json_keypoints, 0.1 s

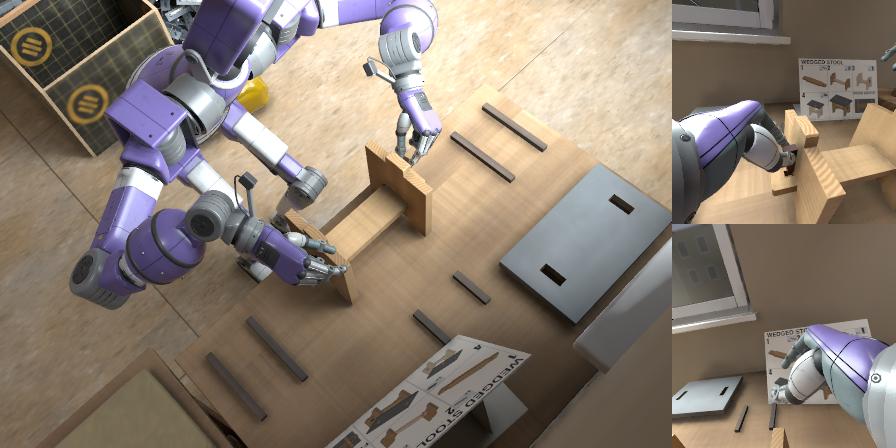R 584 -215 290, 49 59 -65, 87 -43 26, 19, tips 15 23 124, 15 71 125, 6 43 74, -10 40 66. L 527 77 169, 5 -61 -79, -98 10 -14, 0, tips 18 -36 125, 18 -57 125, 7 -45 63, -10 -43 56. Base. Camera 965 -508 1332, -36 29 -89, 79 61 -12
{"right": {"points": [525.5, -286.0, 367.7, 567.0, -207.0, 285.2, 600.5, -223.4, 295.3], "thumb": [15.0, 23.4, 124.4], "index": [15.2, 70.6, 125.0], "middle": [6.1, 43.4, 73.7], "ring": [-9.8, 40.3, 66.0]}, "left": {"points": [520.4, 149.9, 264.3, 516.9, 77.9, 167.8, 536.6, 75.9, 170.7], "thumb": [18.2, -36.4, 124.5], "index": [17.8, -57.3, 125.4], "middle": [6.6, -44.7, 62.8], "ring": [-10.0, -43.3, 56.0]}, "base": [0.0, 0.0, 0.000]}

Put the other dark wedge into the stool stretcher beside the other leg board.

{"right": {"points": [525.5, -286.0, 367.5, 567.0, -206.9, 285.0, 600.6, -223.5, 295.2], "thumb": [14.8, 23.5, 124.4], "index": [14.9, 70.4, 124.9], "middle": [5.7, 43.9, 73.6], "ring": [-9.8, 40.3, 66.1]}, "left": {"points": [516.2, 151.0, 262.8, 515.1, 78.5, 166.6, 534.6, 76.3, 170.1], "thumb": [20.3, -59.4, 115.5], "index": [20.0, -35.8, 115.7], "middle": [6.6, -44.8, 62.8], "ring": [-9.9, -42.6, 55.8]}}
